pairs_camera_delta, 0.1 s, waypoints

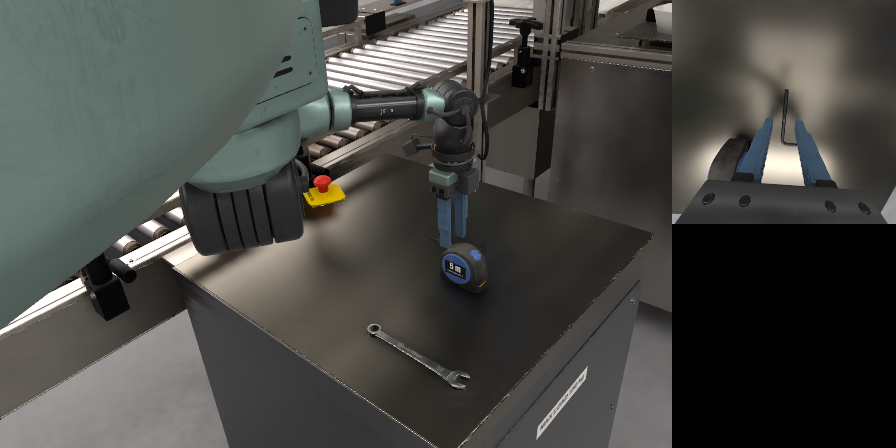R 205 20 1008, 10 85 52, 71 -42 56, 32. Camera 1420, -10 -85 -51

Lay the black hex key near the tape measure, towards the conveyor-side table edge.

position x=+1 y=+13 z=+8 rotation rx=-0.5 ry=+0.0 rz=+0.0
